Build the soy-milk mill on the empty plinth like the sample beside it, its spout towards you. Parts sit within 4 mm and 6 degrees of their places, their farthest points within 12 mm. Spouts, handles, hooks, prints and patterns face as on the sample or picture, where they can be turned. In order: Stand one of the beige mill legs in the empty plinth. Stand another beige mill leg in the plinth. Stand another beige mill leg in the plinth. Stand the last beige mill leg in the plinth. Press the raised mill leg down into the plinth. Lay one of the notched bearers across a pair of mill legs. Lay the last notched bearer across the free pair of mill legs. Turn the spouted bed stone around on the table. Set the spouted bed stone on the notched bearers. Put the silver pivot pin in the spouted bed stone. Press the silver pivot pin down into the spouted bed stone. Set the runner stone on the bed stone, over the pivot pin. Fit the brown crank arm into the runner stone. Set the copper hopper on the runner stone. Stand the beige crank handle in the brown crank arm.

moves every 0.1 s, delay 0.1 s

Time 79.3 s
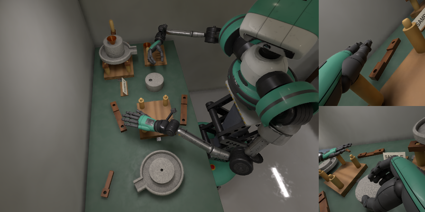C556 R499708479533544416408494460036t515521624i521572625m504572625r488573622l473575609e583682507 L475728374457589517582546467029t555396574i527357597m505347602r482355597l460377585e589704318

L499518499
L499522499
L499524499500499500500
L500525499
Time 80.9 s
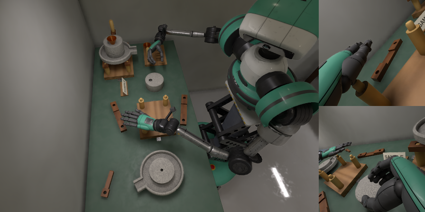C556 R499708479534544416408494460036t515521624i521572625m504572625r488573622l473575609e583682507 L475722374457589516582546467029t555396574i527357597m505347602r482355598l460377585e588704319

L500476500
L499488500
hold
L501500500
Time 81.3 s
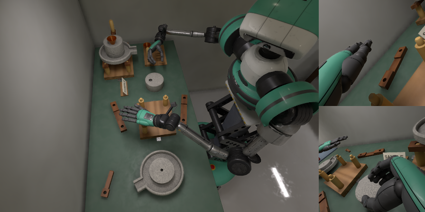C556 R499708479533544416408494460036t515521624i521572625m504572625r488573622l473575609e583682507 L475713374457589517582547467029t555396574i527357597m505347602r482355598l460377585e586702318

hold
R499500499t500497500i500503500m500504500r500504500l499503500 L501500499
R496500495502500501500t500491500i500509500m500509500r500509500l499509500 L501500493
R492501489504500502500l500507500 L502499485
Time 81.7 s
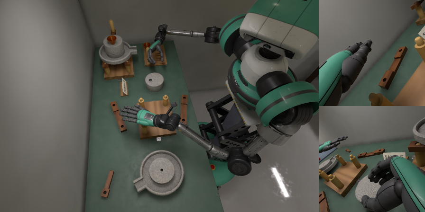C556 R499708479533544416408494460039t515520624i521574625m504574625r488575622l473577609e583682506 L475713374456588517582547467029t555396574i527357597m505347602r482355598l460377585e586703317

R486502479507500503500l500505500 L505497473
R480504469510501504500 L507495463
R475505461514501505500 L508495453
R472505457515501506500 L509495448
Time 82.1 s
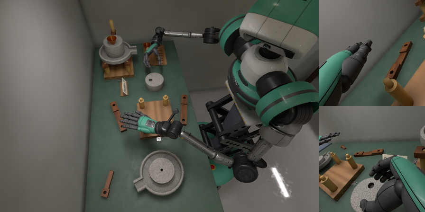C556 R492710469531554422409495460053t515513624i521581625m504581625r488581622l472584609e581682506 L477712362456588517582547467029t555396574i527357597m505347602r482355598l460377585e590701310

R470505455516501507500 L509496447
R471506455516501507500 L509496448
R471507456516501506500 L509496449
R471507456515501506500 L509497450
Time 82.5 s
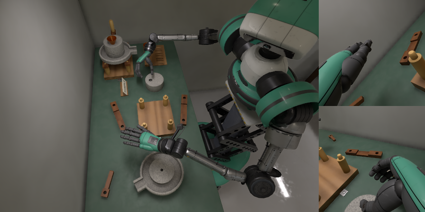C556 R480713451526573436409496459054t515512624i521581625m504581625r488581622l472584609e573682503 L481710340456588517582547467029t555396574i527357597m505347602r482355598l460377585e597694295

R471507456515501507500 L509499451e518472470
R472507457515501507500 L509500452
R472507458515501506500 L508502455
R473508458515501506500 L507505460
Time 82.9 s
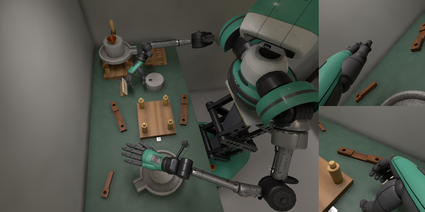C556 R468717434519586453409497458054t515512624i521581625m504581625r488581622l472584609e561683496 L484710321457589517582547467029t555396574i527357597m505347602r482355598l460377585e604683283

R473508458514501506500 L505508472
R473509459514501506500 L503510483
R474509460514500506500
R474510460514500506500 L500503498500500500500
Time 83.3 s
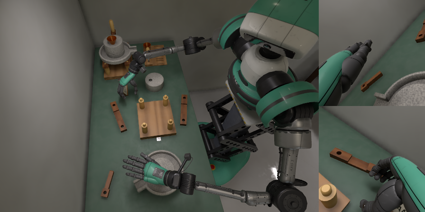C556 R457721418512595471409499458054t515512624i521581625m504581625r488581622l472584609e548683483 L486713310457589516582546467029t555396574i527357597m505347602r482355598l460377585e608677278

R475511461513501506500
R476511462513501506500
R478512465513501505500
R480513469511500505500
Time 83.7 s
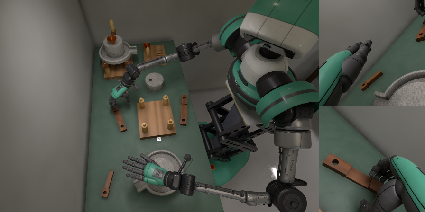C556 R446725403505599489409500458054t515512624i521581625m504581625r488581622l472584609e538681466 L486714310457589517582546467029t555396574i527357597m505347602r482355598l460377585e608678278

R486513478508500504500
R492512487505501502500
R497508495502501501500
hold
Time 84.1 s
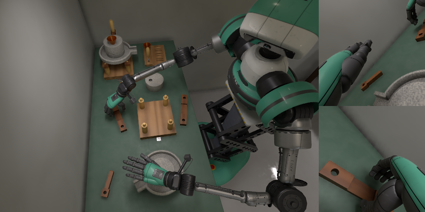C556 R441731395501600499409501459054t515512624i521581625m504581625r488581622l472584609e533677452 L486714310457589517582546467029t555396574i527357597m505347602r482355598l460377585e608678278

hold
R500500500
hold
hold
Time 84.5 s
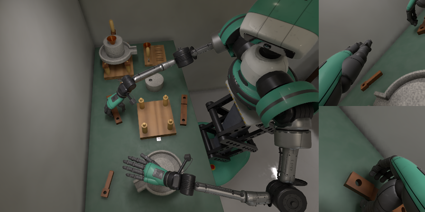C556 R441731395501600499409500459054t515512624i521581625m504581625r488581622l472584609e533678452 L486714310457589517582546467029t555396574i527357597m505347602r482355598l460377585e608678278

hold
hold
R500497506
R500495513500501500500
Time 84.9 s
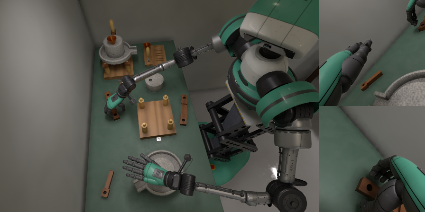C556 R441731395501600499409500459054t515512624i521581625m504581625r488581622l472584609e533678452 L486714310457589517582546467029t555396574i527357597m505347602r482355598l460377585e608678278

R501491523500503500500
R501488531500504500500
R501485541500505500500
R501484545500505500500
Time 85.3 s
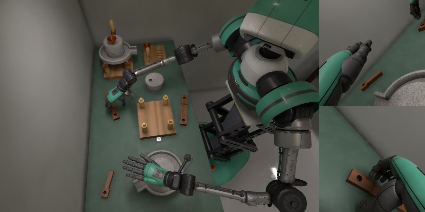C556 R441727406500600499407500462054t515512624i521581625m504581625r488581622l472584609e534678459 L486714310457589517582546467029t555396574i527357597m505347602r482355598l460377585e608678278

R501483547500505500500e507496534
R501484546501505500500
R501486546501505499500
R501489544500505499500
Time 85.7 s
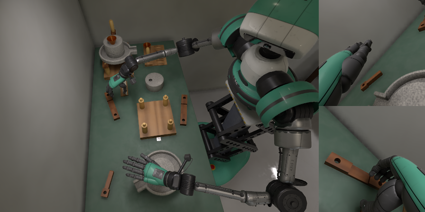C556 R441720425500600500405500469054t515512624i521581625m504581625r488581622l472584609e538677472 L486714310457589517582546467029t555396574i527357597m505347602r482355598l460377585e608678278

R501492541500505500500
R501496537500505500500
R501502527
R500505515
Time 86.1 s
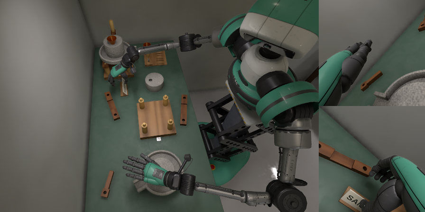C556 R442718441500600500403500476054t515512624i521581625m504581625r488581622l472584609e541676481 L486714310457589517582546467029t555396574i527357597m505347602r482355598l460377585e608678278

R500505506
hold
R500500500500501500500
hold
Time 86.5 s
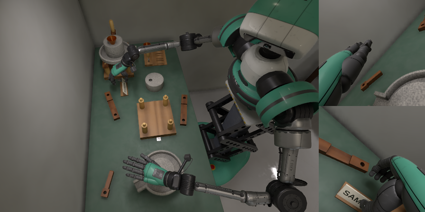C556 R442719443500600500403500476054t515512624i521581625m504581625r488581622l472584609e542676483 L486714310457589517582546467029t555396574i527357597m505347602r482355598l460377585e608678278

hold
B500500501
B501500510
B502500527
B502499545
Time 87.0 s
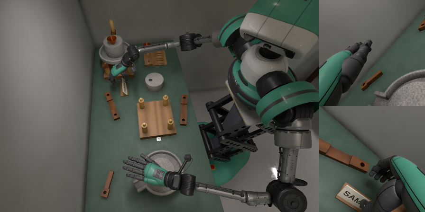C556 R441719442500600500403500476054t515512624i521581625m504581625r488581622l472584609e542676482 L487713309457589516583546468029t555396574i527357597m505347602r482355598l460377585e609678278

B503499558
B504499564
L501499500 B504500563
B503500554
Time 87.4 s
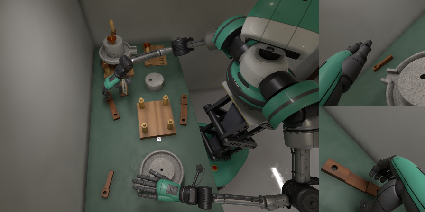C556 R435719415500600500408500462054t515512624i521581625m504581625r488581622l472584609e528676470 L500713291455589509586546481029t555396574i527357597m505347602r482355598l460377585e625678279

B502500539
B501500520
hold
hold
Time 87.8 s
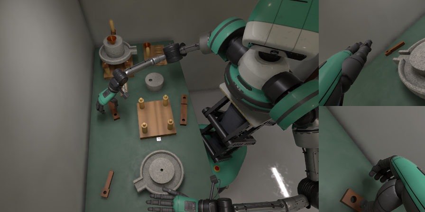C556 R433719393500600500413500451054t515512624i521581625m504581625r488581622l472584609e519676459 L512714277454589504588546491029t555396574i527357597m505347602r482355598l460377585e638677281

hold
hold
R499501506500501500500
R497504514500502500500
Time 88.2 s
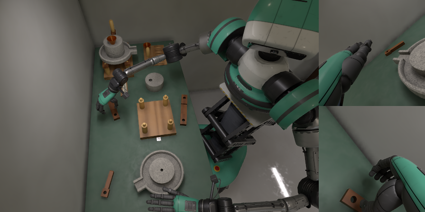C556 R433719394500600500413500451054t515512624i521581625m504581625r488581622l472584609e519676460 L512713278454589504588546491029t555396574i527357597m505347602r482355598l460377585e638678281

R494508527500503500500
R492512536500504500500
R492517540500504500500
R493520536500504500500
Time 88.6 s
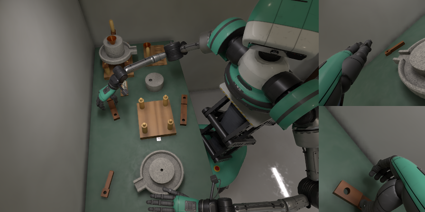C556 R431722404500600500411500455054t515512624i521581625m504581625r488581622l472584609e521676464 L512713278454589504588546491029t555396574i527357597m505347602r482355598l460377585e638677281

R495520525500503500500
R497516513500502500500
R499509504
hold
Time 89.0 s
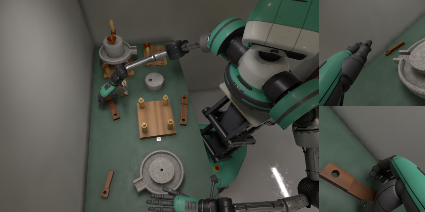C556 R429730414501600500409500459054t515512624i521581625m504581625r488581622l472584609e523677468 L512713278454589504588546491029t555396574i527357597m505347602r482355598l460377585e638678281

hold
hold
hold
R500504500
R500510500
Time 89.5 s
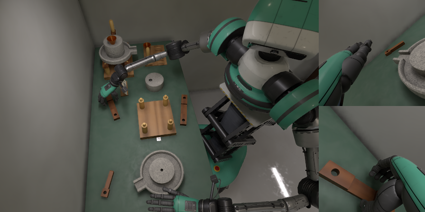C556 R429731415501600500409500459054t515512624i521581625m504581625r488581622l472584609e523678467 L512713278454589504588546491029t555396574i527357597m505347602r482355598l460377585e638677281

R501515500
R500517500
R500516500
R501513500
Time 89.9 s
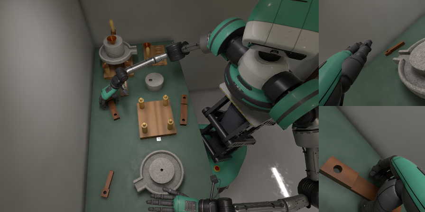C556 R429737415501600500409500459054t515512624i521581625m504581625r488581622l472584609e523679466 L512713278454589504588546491029t555396574i527357597m505347602r482355598l460377585e638677281

R501507500
hold
R500500500
Rt500506500i500494500m500495500r500494500l500495500
Rt500512500i500489500m500489500r500489500l500490500
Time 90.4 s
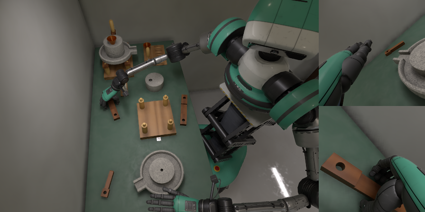C556 R429740415500600500409500459054t515512624i521581625m504581625r488581622l472584609e524680465 L512713278454589504588546491029t555396574i527357597m505347602r482355598l460377585e638677281

Rt500512500i500488500m500488500r500488500l500489500
Rt500500501i500499500m500499500r500495500l500494500
Rt501510498i500495499m500499499r500497500l500496500
Rt502527492i500487496m500495498
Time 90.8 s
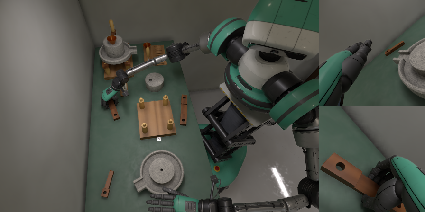C556 R429740414500600500409500459035t515521624i521571626m504571625r488570622l472573610e524680465 L512713278454589504588546491029t555396574i527357597m505347602r482355598l460377585e638677281

Rt505543482i499477493m501487496r500496500l500496500
Rt504540482i499476492r500492498
Rt504540482i499474492m501487496r500491497l500497500
Rr501491497
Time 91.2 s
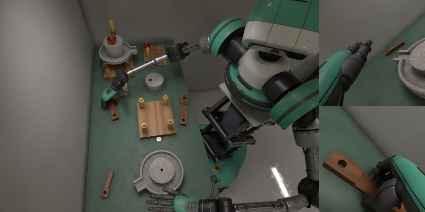C556 R429740415500600500409500459030t516527623i520571625m504571625r487570622l473569610e524680465 L512713278454589504588546491029t555396574i527357597m505347602r482355598l460377585e638678281

Rr501493498
Rt501538483i501475492m500489497
Rt500535485i501478493m500490497r500495499
R500497500t499530489i500482495m500492498r500496499
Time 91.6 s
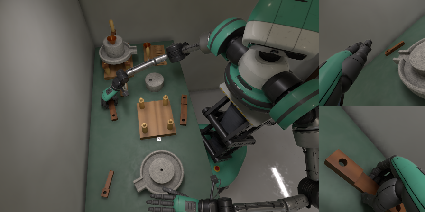C556 R429740415500600500409500459029t518526624i521571625m504570625r488568621l473568610e524680465 L512713278454589504588546491029t555396574i527357597m505347602r482355598l460377585e638678281

R500490500t498527491i499484496m500493498
R502480499t498524492
R506471497500501501500t498523492m501493498
R513466493500502500500t498522493i501485496m501494498r501496499
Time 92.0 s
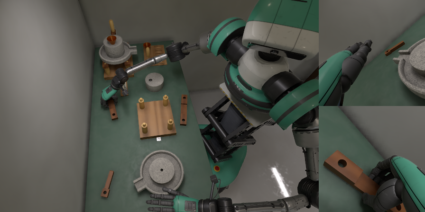C556 R429736414500600500409500459030t517525624i520571625m503570625r487569622l473568610e524679466 L512714278454589504588546491029t555396574i527357597m505347602r482355598l460377585e638678281

R520465490500502500500t498525492i500484496m501493498
R527467486500502500500t499531489i500481495m500492498r501495499
R532471484500503499500t500534487i499481494m500491497e505494516
R537473481500503499500
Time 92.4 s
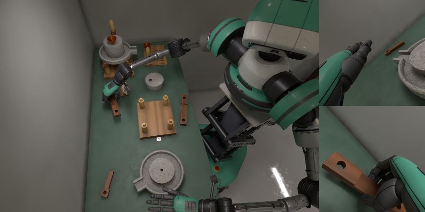C556 R436723411500600500408500461030t515525624i521570625m504570625r488569622l473568610e526677473 L512713278454589504588546491029t555396574i527357597m505347602r482355598l460377585e638677281

R541475479500503499500t501532488i500482495
R543477477500504499500
R545478477499504499500
R545481476499504499500t501531489i499483495m501492498
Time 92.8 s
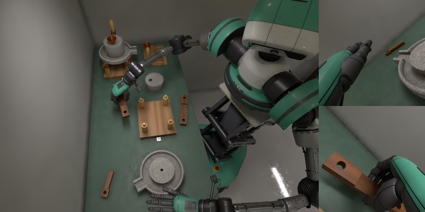C556 R452712402500600500406500466030t515525624i521570625m504570625r488569622l473568610e528676477 L512713278454589504588546491029t555396574i527357597m505347602r482355598l460377585e638678281

R544484477500504499500
R542489478500503498500
R538494480500503498500t500529490i500484496
R530500484500502499500
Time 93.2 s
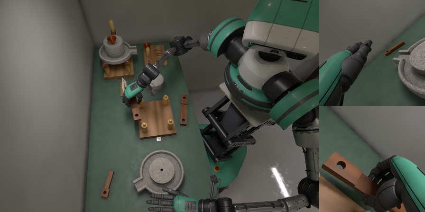C556 R470705393500600499404500471030t515525624i520570625m504570625r488569622l473568610e528678476 L512713278454589504588546491029t555396574i527357597m505347602r482355598l460377585e638678281

R519507490
R510508495t500528490m500493497
Rt500527491i500485496
R500501500
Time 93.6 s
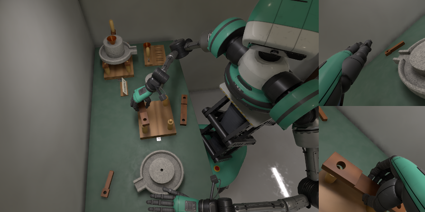C556 R479707389501600499404501473030t515525624i521570625m504570625r488569622l473568610e529681474 L512713278454589504588546491029t555396574i527357597m505347602r482355598l460377585e638678281

Rt501528491m500493498
R500500500
R500500500500501500500t501529490i499484496
R500501500500502500500
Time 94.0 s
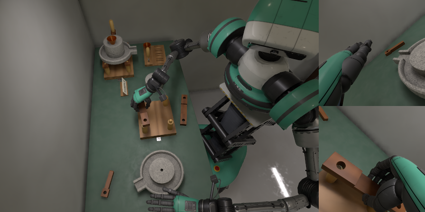C556 R479707389501600499404501473030t515525624i522570625m504570625r488569622l473568610e529681474 L512713278454589504588546491029t555396574i527357597m505347602r482355598l460377585e638678281

R500501500500503500500
R500501499500503500500
R500502499500504500500
R500502500500504500500t501528491
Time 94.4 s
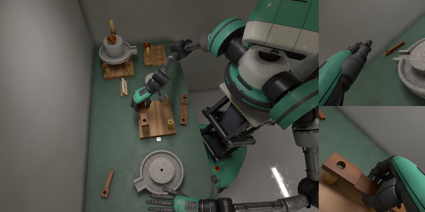C556 R479708388501600499403501477030t515525624i521570626m504570625r488569622l473568610e529682473 L512713278454589504588546491029t555396574i527357597m505347602r482355598l460377585e638678281

R499502500500503500500
R499502500500503501500
R500503500501503501500
R500507500
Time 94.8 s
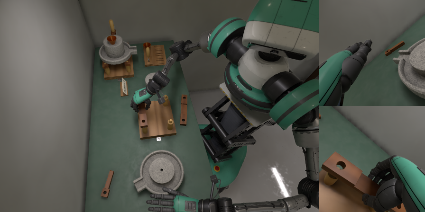C556 R479709388501600499402500482030t515525624i521570626m504570625r488569622l473568610e529683472 L512713278454589504588546491029t555396574i527357597m505347602r482355598l460377585e638678281

R500510500t501527491i499485496
R500512500
R500511500
R500510500
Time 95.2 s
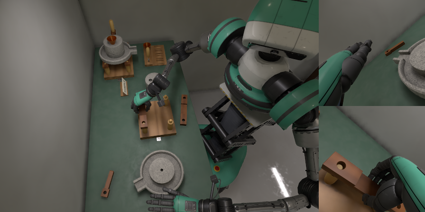C556 R479714388501600500401501483030t515525624i521570625m504570625r488569622l473568610e530684471 L512713278454589504588546491029t555396574i527357597m505347602r482355598l460377585e638678281

R500507500
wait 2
Rt501528491
hold
Rt500515496i500492498m500496499r500497499
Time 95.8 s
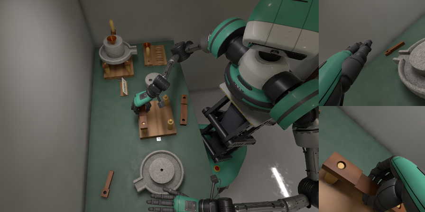C556 R478715388500600500401500483030t515525624i520570625m504570625r488569622l473568610e531684472 L512713278454589504588546491029t555396574i527357597m505347602r482355598l460377585e638678281

R500504501t500499500i500499500m500499500r500499500
Ri500501500m500501500r500501500l500501500
R501504500500500499500t500499500i500502500m500502500r500502500l500502500
R501502500t500499500i500502500m500503500r500503500l500503500
Rt500498500i500503500m500503500r500503500l500503500
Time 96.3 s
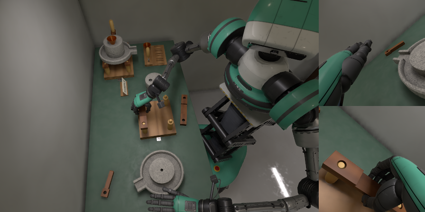C556 R479716388501600500401501483035t515522624i520572626m504572625r488571622l472569610e531685472 L512714278454589504588546491029t555396574i527357597m505347602r482355598l460377585e638678281

Rt500495500i500504500m500505500r500506500l500509500
Rt500496500m500503500r500504500
hold
hold
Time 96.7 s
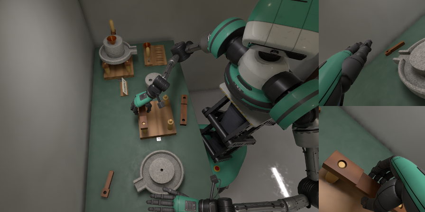C556 R479716388501600500401501483043t515518624i521576626m504576625r488576622l473578610e531685472 L512713278454589504588546491029t555396574i527357597m505347602r482355598l460377585e638678281

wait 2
Lt504502501i499501501
Lt519519512i498509510m500506506r501502502
Lt522547530i496522520m500521516r502509509l502502504
Lt500576544i495532523m499532520r504520515l505507509
Lt456590540i496523515m499536515r504527518l509514514
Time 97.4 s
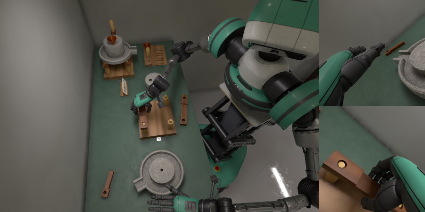C556 R479716388501600500401501483044t515518624i521576626m504576625r488576622l473579610e531685472 L512713278454589504588546491044t576425593i524371612m505360614r483361603l461378587e638678281

Lt445572522i498517509m500527508r503521512l509515513
Lt458541505r502516508
Lt482519497r501511504l503506504
Lt490507498
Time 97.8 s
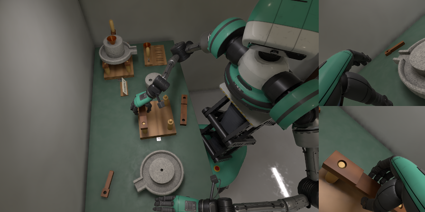C556 R479716388501600500401501483044t515518624i521576626m504576625r488576622l473579610e531685472 L512713278454589504588546491096t523507625i521394624m504393625r487388620l471394601e638678281

Lt493503499
R500499500 L500499501t495499500i500506501m500502500r500504501l501501501
R500494500 L501495504t498493501i500512501m500508500r500509501l501505503
R500487501e495494501 L502491509500500499500t499489501i500515501m500512500r500513500l501508504
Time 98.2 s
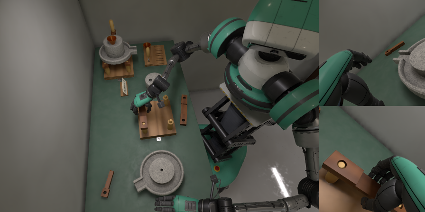C556 R479716388501600500401501483044t515518624i521576626m504576625r488576622l473579610e531685472 L512713278454589504588546491096t515511624i521398625m504395625r488395622l471396603e638678281

R499479505 L504488521500500498500t500487501i500513500m500512500r500511500l501508504
R498475511 L506489533500500496500t500488500i500512500m500512500r500511500l500508504
R496475522 L508491541499500495500t500489500i500505500m500512500r500512500l500507503
R495477531 L508492545499500495500t500494500i500501500m500506500r500509500l500510502
